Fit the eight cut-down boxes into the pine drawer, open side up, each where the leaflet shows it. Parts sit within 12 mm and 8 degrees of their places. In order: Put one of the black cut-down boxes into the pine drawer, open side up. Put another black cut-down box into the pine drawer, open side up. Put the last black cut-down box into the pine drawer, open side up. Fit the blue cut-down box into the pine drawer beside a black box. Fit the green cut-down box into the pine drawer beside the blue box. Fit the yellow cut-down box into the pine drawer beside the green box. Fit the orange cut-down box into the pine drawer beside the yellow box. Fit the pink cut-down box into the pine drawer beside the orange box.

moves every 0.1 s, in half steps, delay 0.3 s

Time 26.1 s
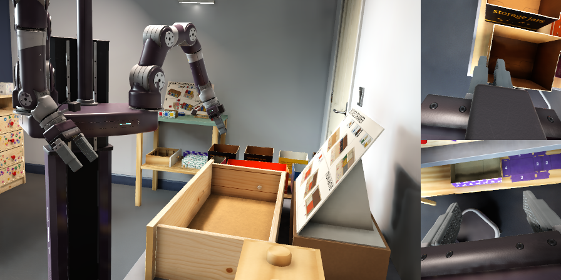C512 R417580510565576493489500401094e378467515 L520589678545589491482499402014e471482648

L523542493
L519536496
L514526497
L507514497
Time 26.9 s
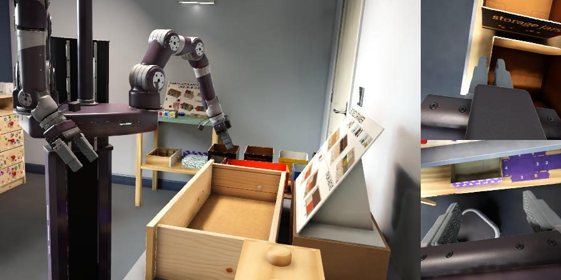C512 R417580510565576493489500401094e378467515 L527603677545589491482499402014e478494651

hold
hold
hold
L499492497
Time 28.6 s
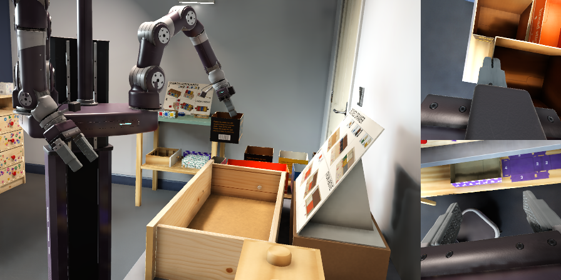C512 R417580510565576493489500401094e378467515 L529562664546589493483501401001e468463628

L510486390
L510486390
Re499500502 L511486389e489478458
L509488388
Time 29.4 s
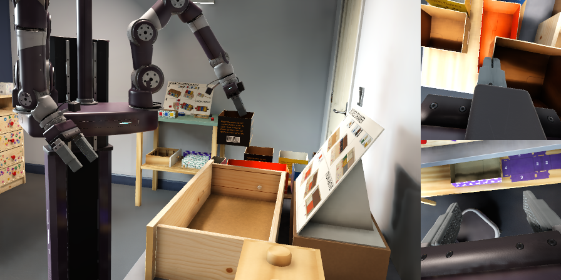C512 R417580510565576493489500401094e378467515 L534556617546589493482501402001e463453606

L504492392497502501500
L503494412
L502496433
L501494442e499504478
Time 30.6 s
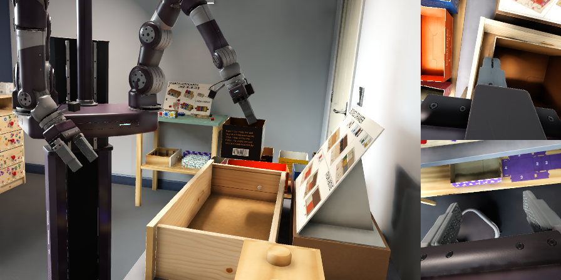C512 R417580510565576493489500401094e378467515 L537554559546588492480501402001e469452584

L493510391
L492512393
L492512393497502501500
L492514393497504501500
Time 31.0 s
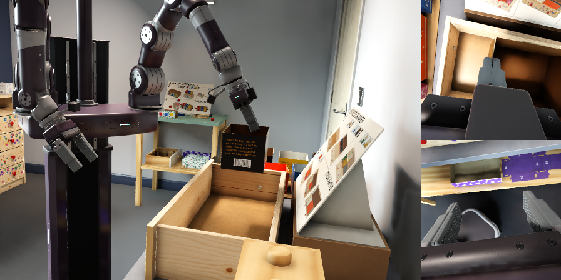C512 R417580510565576493489500401094e378467515 L536556535546588492480501402001e472458571

L491516395
L489516394
L489518394
L491518402
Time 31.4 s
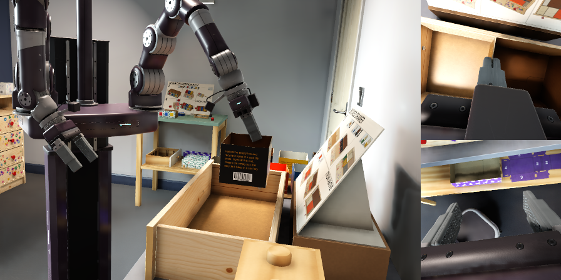C512 R417580510565576493489500401094e378467515 L535559511546588491479501402001e475466557

L491518409
L491518424
L492514441497504501500
L495508464
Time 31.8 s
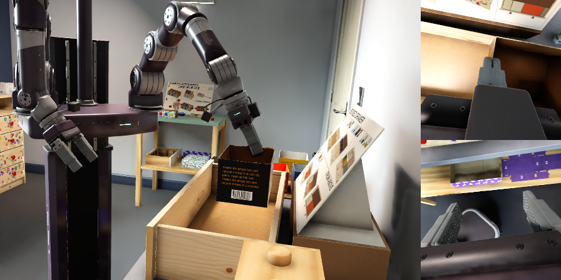C512 R417580510565576493489500401094e378467515 L533563488546588491479501402001e475479544

hold
hold
hold
L499500502
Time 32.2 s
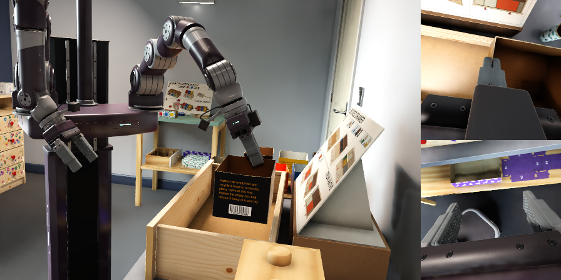C512 R417580510565576493489500401094e378467515 L532565477546588490477501403001e476486539

hold
hold
L498500503
hold
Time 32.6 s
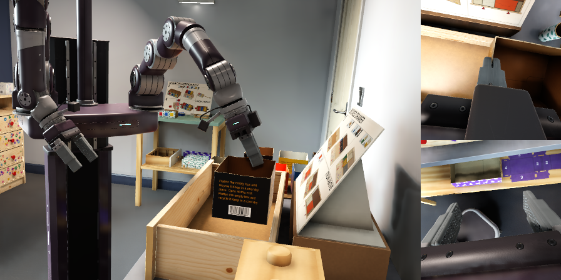C512 R417580510565576493489500401094e378467515 L532565477545588489477500403001e476486539

hold
L505508508500498500500
L510518514502498501500
L507524511
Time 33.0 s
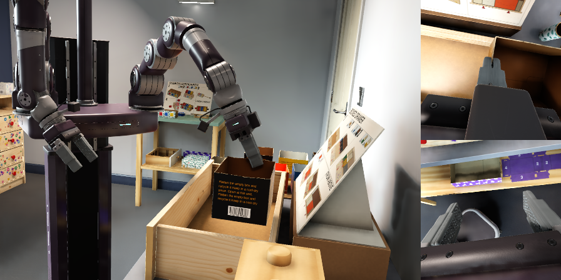C512 R417580510565576493489500401094e378467515 L532566477545588489477500403001e476486539

L501530506
L498544503
L499558502
L497570501
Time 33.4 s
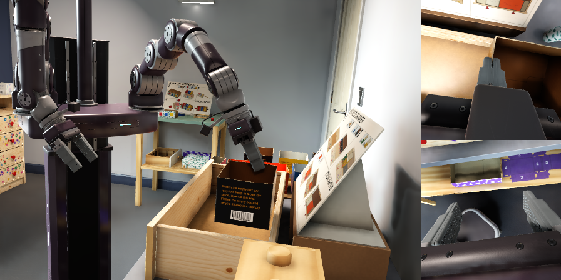C512 R417580510565576493489500401094e378467515 L534570479545589491478501402001e477488538

L498574503
L499570502
L501564503
L500552500
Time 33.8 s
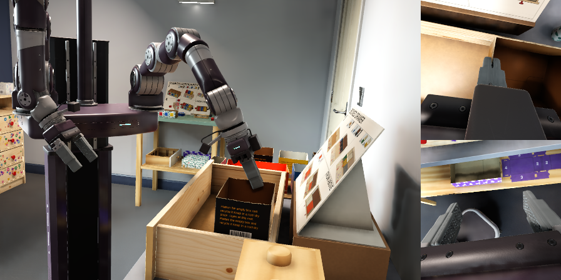C512 R417580510565576493489500401094e378467515 L533582479545589491478501402001e478495536

L500538496
L503526492
L503516492
L504508493
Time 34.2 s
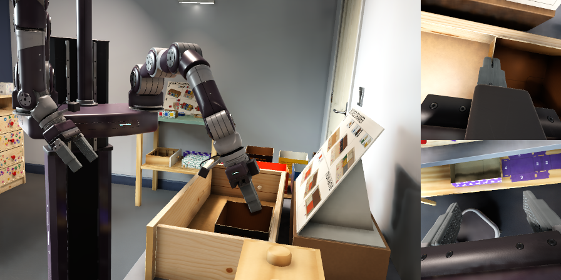C512 R417580510565576493489500401094e378467515 L534598479545589491478501402001e480507533

L504504493
L506502494
hold
hold
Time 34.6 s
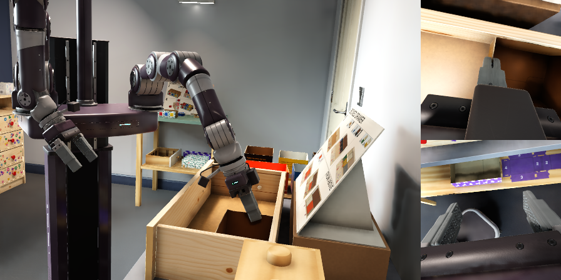C512 R416580510565576493489500401094e378467515 L534601477545589491478501403001e480511532

hold
L502500501
hold
hold
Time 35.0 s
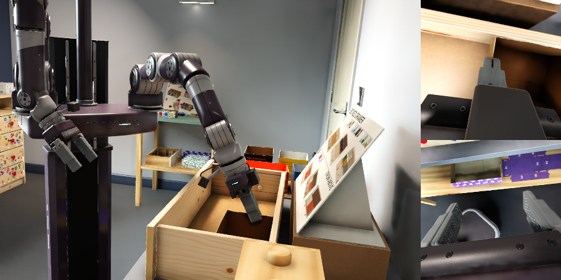C512 R416580510565576493489500401094e378467515 L534601477545589490478501403001e480511532

hold
L499498502
hold
hold
hold
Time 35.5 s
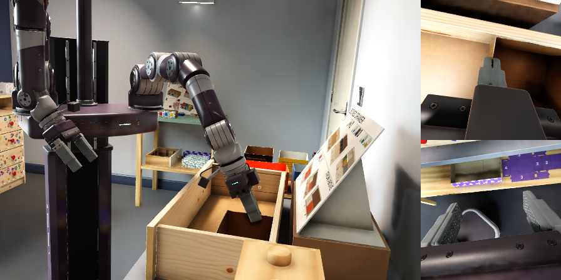C512 R417580510565576493489500401094e378467515 L534601477545589490478501403001e480510532

L501498503500500500513
hold
hold
hold
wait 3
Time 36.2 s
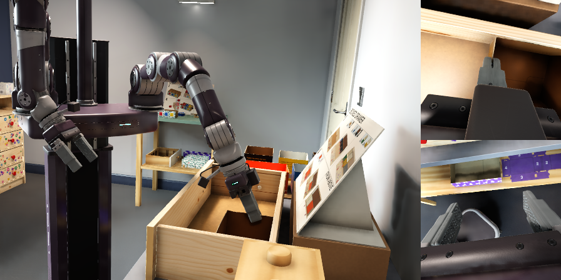C512 R417580510565576493489500401094e378467515 L534601477545589490478501403007e480510532

L500484500
L503462499499500502500
L503438499
L501420503
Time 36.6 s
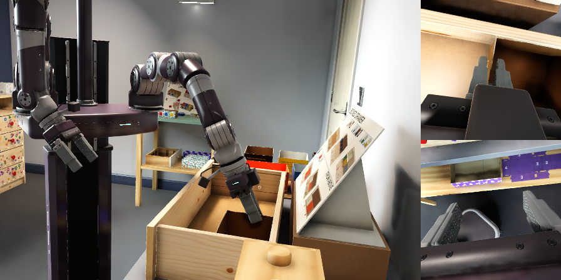C512 R417580510565576493489500401094e378467515 L534600476545589490478501403014e480509532

L504414519
L514420549
L524434574500498500500
L528452591
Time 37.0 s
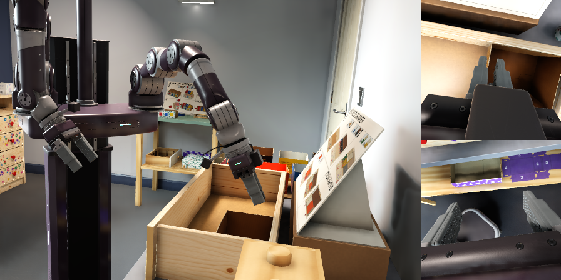C512 R417580510565576493489501401094e378467515 L535585478545589490477500403014e480497535

L530464599
L530470602
L529476604
L529476604
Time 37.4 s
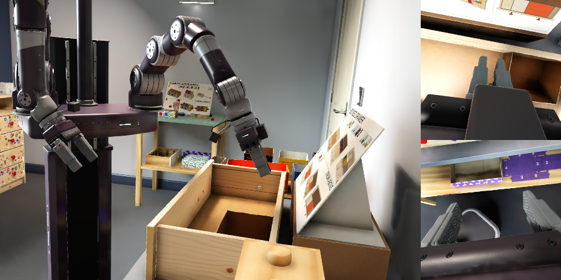C512 R417580510565576493489501401094e378467515 L541573496545589489478499402014e481481547

L528476602
L527478604503498499500
L526478606
L524480605
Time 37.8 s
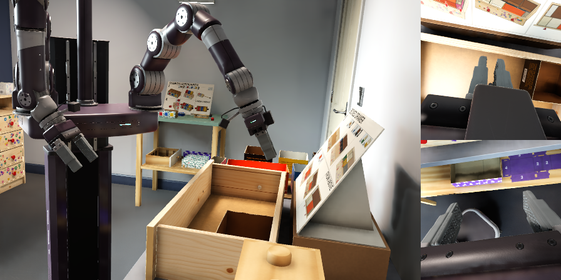C512 R417580510565576493489501401094e378467515 L547568518545589489478499402014e484471561

L522480604500498500500
L521480605
L520482607
L518484606503498499500
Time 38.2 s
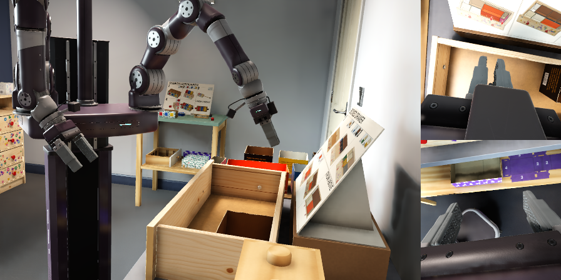C512 R417580510565576493489501401094e378467515 L553564541545589489479499402014e484464573

L517486608
L514488608
L512490609
L511492611
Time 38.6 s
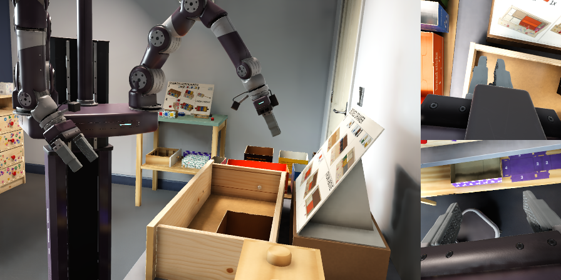C512 R417580510565576493489500401094e378467515 L557561564545589490479499402014e485460585

L508496611501498498500
L505500612
L502504610502498501500
L499508610502498501500
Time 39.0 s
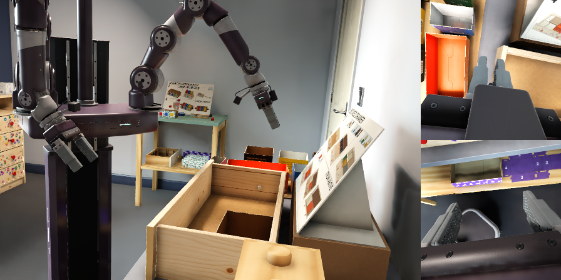C512 R417580510565576493489500401094e378467515 L559559587545588490480499402014e485458597

L496514608
L494518607503498499500
L492522606
L489526604
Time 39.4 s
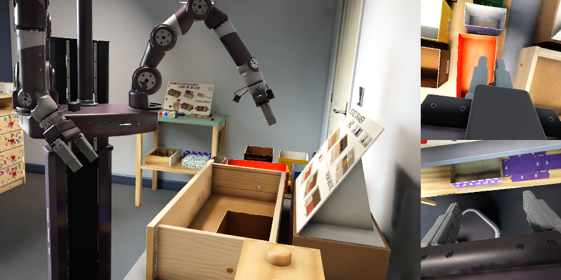C512 R417580510565576493489500401094e378467515 L560561611545589490480499402014e485461608

L487530603
L488532601501498498500e513528558
L488536601e515532559
L489538600502496501500e512540560
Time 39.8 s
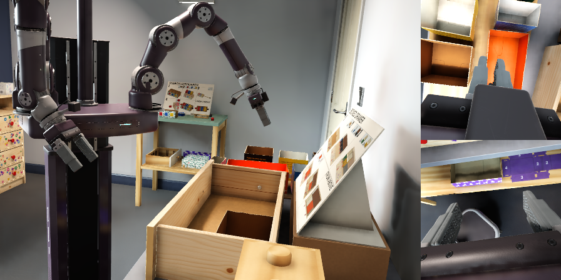C512 R417580510565576493489500401094e378467515 L558567634545589490481499402014e487466620

L489540597e510544559
L490540598e508546562
L491538593e508548559
L492536585e506550554
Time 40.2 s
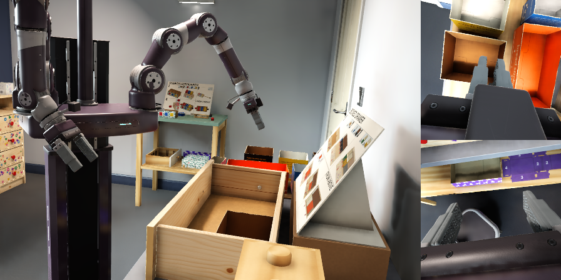C512 R417580510565576493489500401094e378467515 L556574653545589491482499402014e489472630

L496532571e503544544
L495526556
L496516536501498498500
L499504513
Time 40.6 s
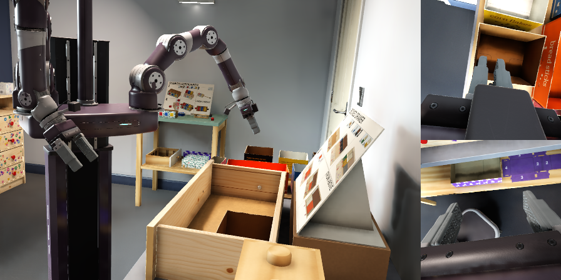C512 R417580511565576493489500401094e378467515 L555584674546589491482499402014e491485645

hold
hold
hold
L498500499
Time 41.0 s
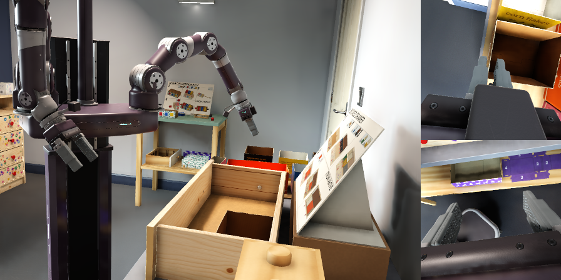C512 R417580510565576493489500401094e378467515 L555586679546588491483499401014e491488648

L501502498
L510514495
L521528492
L530540490
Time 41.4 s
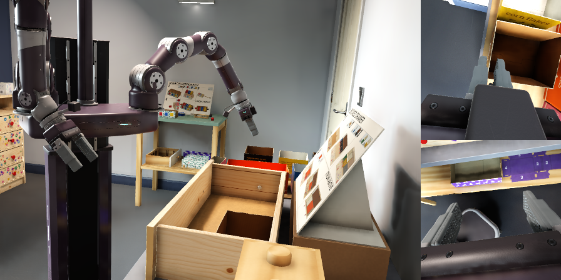C512 R417580510565576493489500401094e378467515 L555586679546588492483499401014e491488648

L531546489
L526544493500500500500
L520538494
L515530495
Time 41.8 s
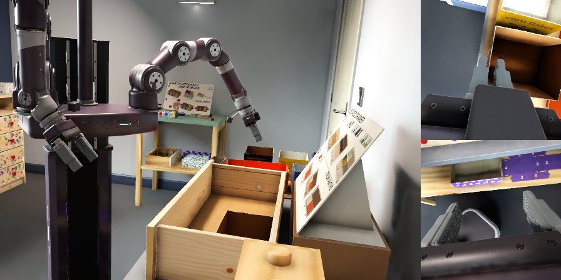C512 R417580510565576493489500401094e378467515 L561595677546588491483499401014e496496649

L510522495
hold
L501500498
hold
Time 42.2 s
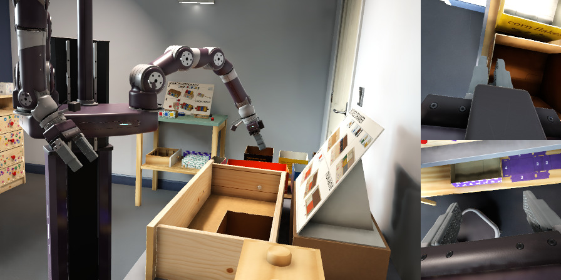C512 R417580510565576493489500401094e378467515 L565602676546589491483499401014e499504649

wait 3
L498496499
hold
hold
L498498499500500500486
hold
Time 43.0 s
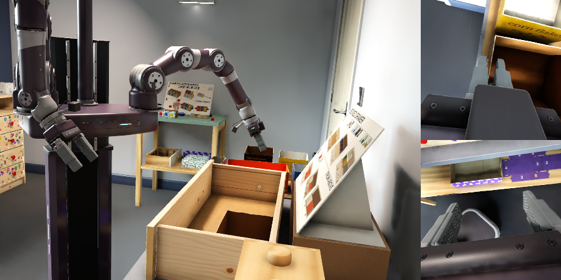C512 R417580510565576493489500401094e378467515 L565603676546588491483499401014e499504649

hold
hold
hold
L498482499
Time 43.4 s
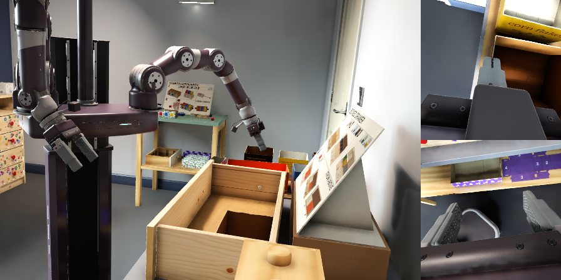C512 R417580510565576493489500401094e378467515 L565603676546589491483499401001e499504649

L498458499
L498432499503500499500
L497414498
L498404496
L499396497
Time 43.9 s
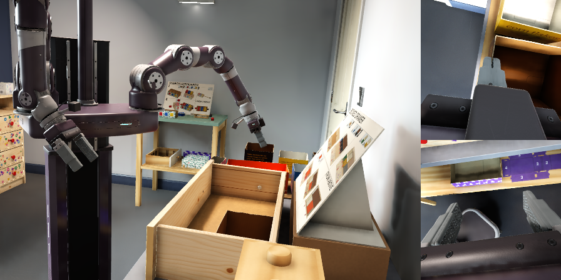C512 R417580511565576493489500401094e378467515 L565594676546588492483500401001e498497647

L497398482
L495404459
L493424432
L491448409497502501500
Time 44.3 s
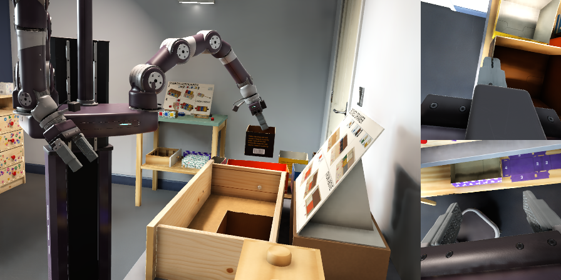C512 R417580511565576493489500401094e378467515 L565573675546588493483501401001e493483643

L490470397
L487480393
L486486392499502502500
L487486390
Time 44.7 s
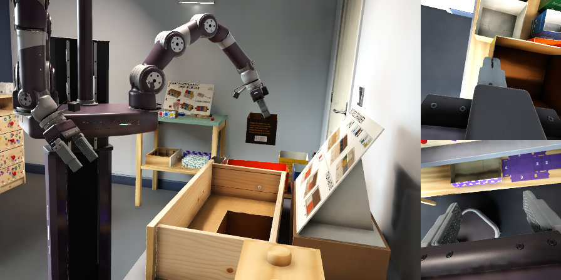C512 R417580510565576493489500401094e378467515 L563561657546588492483501402001e489470631

L487488390
L485488389498504499500
L484488391
L483488392
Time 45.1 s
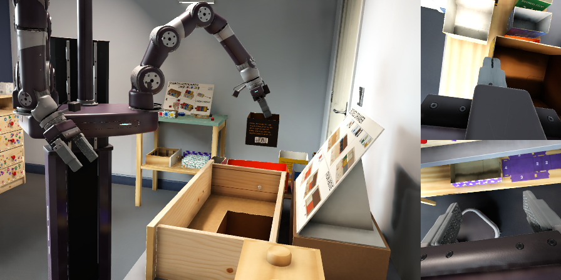C512 R417580510565576493489500401094e378467515 L560558633546588493482501402001e485462618

L481488391
L482488389497502501500
L484490391
L481492391
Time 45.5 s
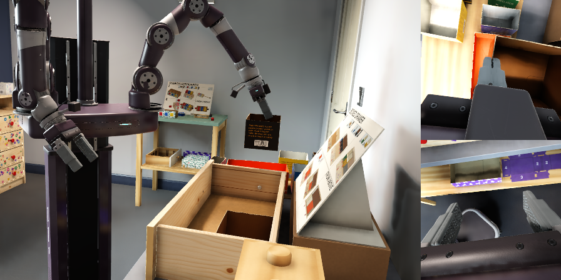C512 R417580510565576493489500401094e378467515 L557556610546588492481501402001e480457606

L481494391
L482494389497504501500
L480496388
L478498389
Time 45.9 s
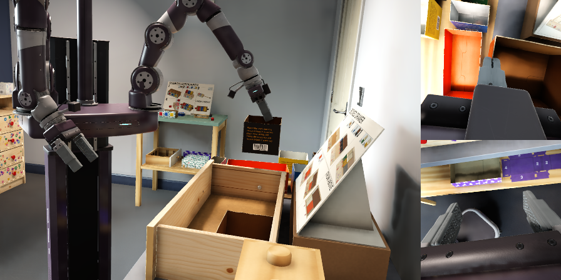C512 R417580510565576493489500401094e378467515 L554555589546588492481501402001e478455599

L478502389
L476508388
L477512391497502501500
L477514394
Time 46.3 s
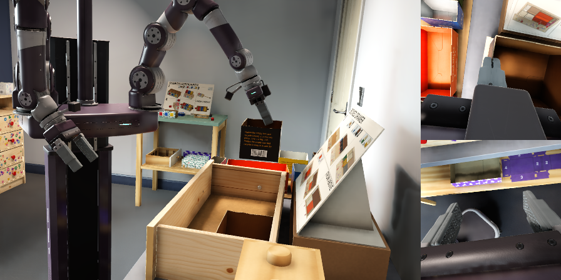C512 R417580510565576493489500401094e378467515 L550555563546588491479501402001e477455586

L477518394
L477522394
L477526401
L480526412497504501500
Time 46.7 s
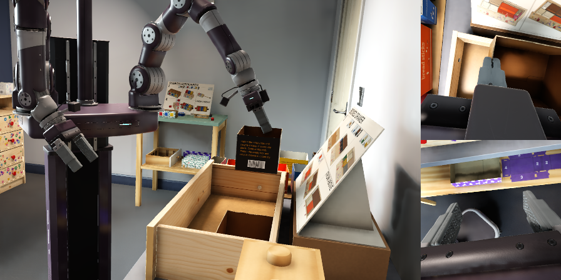C512 R417580510565576493489500401094e378467515 L546558539546588491479501402001e477460575

L483524426
L488520440
L490512463
L495504485
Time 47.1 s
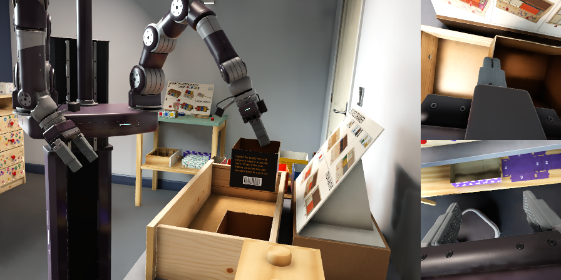C512 R417580510565576493489500401094e378467515 L542564520546588490478500402001e479467563

hold
hold
hold
hold
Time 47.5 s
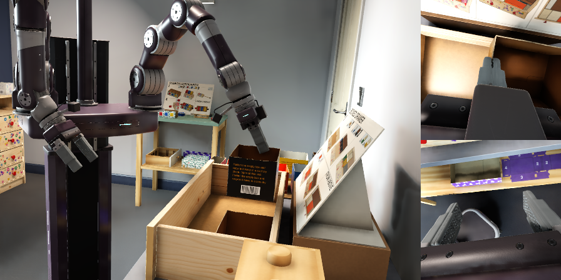C512 R417580510565576493489500401094e378467515 L541566515546588489478500403001e479470560

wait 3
L499504509
L499514513502500501500
L499520509
L500528504
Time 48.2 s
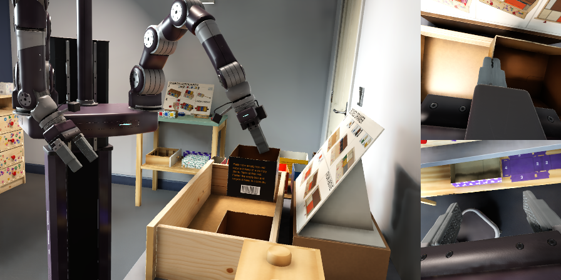C512 R417580510565576493489500401094e378467515 L541566515546588489477500403001e479470560

Re499500502 L499544502e516522482
L497560501
L497570501
L498574503
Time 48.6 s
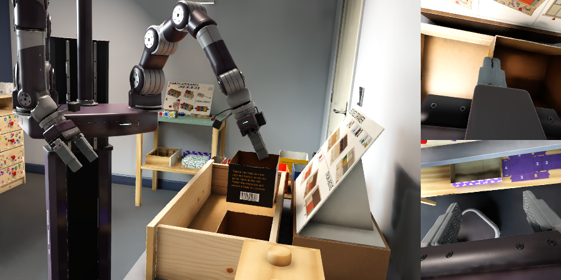C512 R417580510565576493489500401094e378467515 L541574516545589490477501403001e482473558

L498570503
L499564502
L500552496
L501538491
